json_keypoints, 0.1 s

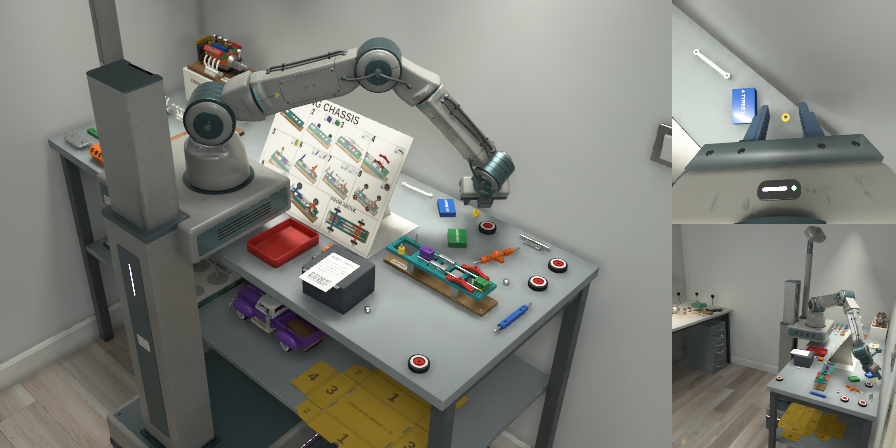R 544 -402 48, 47 43 -77, 69 -73 1, 42. Base. Camera -931 -1278 1134, 61 56 -57, 68 -74 0
{"arm": {"points": [488.4, -453.9, 140.8, 523.0, -379.3, 48.0, 565.7, -424.6, 48.5]}, "base": [0.0, 0.0, 0.000]}

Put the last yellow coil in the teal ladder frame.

{"arm": {"points": [489.1, -454.6, 119.7, 523.8, -380.1, 26.9, 566.5, -425.4, 27.3]}, "base": [-0.1, 0.0, 0.000]}
